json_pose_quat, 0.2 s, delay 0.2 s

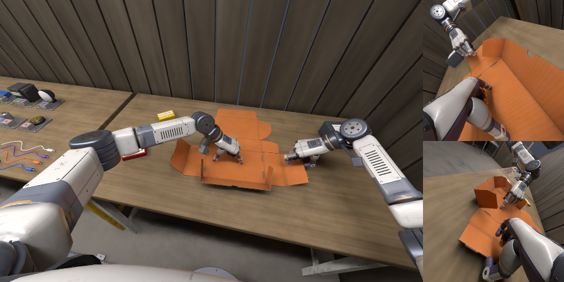R 552 -258 36, 1 6 -100, -4 100 6, 32, tips 16 13 108, 16 78 107, 6 43 74, -10 40 66, -21 39 59. L 543 12 13, 1 -1 -100, -4 100 -1, 71, tips 15 13 123, 15 -103 124, 6 -43 74, -10 -40 66, -22 -39 59. Base. Camera 124 12 592, 66 12 -74, 17 -99 0
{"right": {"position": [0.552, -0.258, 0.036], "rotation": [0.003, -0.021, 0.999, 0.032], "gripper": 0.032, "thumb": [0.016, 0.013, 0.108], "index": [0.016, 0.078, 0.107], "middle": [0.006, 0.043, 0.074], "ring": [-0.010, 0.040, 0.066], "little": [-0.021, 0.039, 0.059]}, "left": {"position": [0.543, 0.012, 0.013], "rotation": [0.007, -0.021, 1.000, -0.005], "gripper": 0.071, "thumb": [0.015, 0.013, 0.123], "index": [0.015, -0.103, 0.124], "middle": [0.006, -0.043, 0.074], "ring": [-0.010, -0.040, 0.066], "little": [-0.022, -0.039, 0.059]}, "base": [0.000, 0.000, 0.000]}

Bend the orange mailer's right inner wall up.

{"right": {"position": [0.550, -0.207, 0.063], "rotation": [-0.001, -0.023, 0.999, 0.036], "gripper": 0.025, "thumb": [0.016, 0.020, 0.104], "middle": [0.006, 0.044, 0.073]}, "left": {"position": [0.541, 0.014, -0.003], "rotation": [0.001, -0.019, 1.000, 0.000], "gripper": 0.056, "thumb": [0.017, -0.003, 0.127], "index": [0.017, -0.092, 0.127], "middle": [0.006, -0.044, 0.074], "little": [-0.021, -0.039, 0.059]}}
